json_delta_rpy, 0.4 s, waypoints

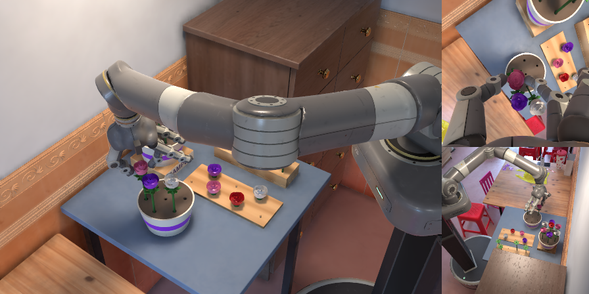R 639 -220 987, -4 -18 -98, -97 -21 8, 35, tips 0 -29 176, 30 121 160, 0 29 178, -30 117 163. Base. Camera 574 713 1827, -11 -75 -65, -99 15 0

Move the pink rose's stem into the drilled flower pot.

{"arm": {"position": {"x": -0.3, "y": -0.1, "z": -0.5}, "grip": 0.24, "thumb": {"thumb_x": 0.0, "thumb_y": -1.7, "thumb_z": -0.3}, "index": {"index_x": 0.0, "index_y": -0.6, "index_z": 0.7}, "middle": {"middle_x": 0.0, "middle_y": 1.5, "middle_z": 0.0}, "ring": {"ring_x": 0.0, "ring_y": 1.5, "ring_z": -0.5}}}
